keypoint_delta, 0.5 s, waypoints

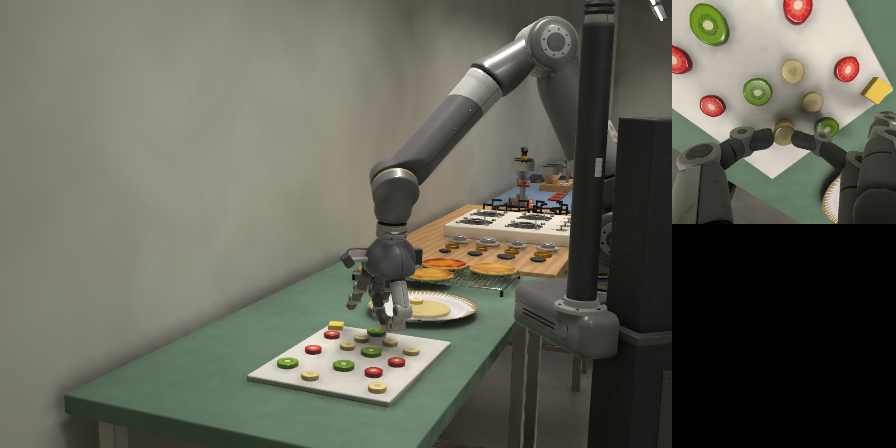R 103 456 1474, -3 100 5, -33 -5 94, 20, tips 0 -24 158, 30 118 163, 0 19 160, -30 117 164. Base. Camera 510, 0 17 99, 100 -1 0

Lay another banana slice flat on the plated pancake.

R586500676498501513500499504t500502499i500502497m500498499r500504496 B500500500
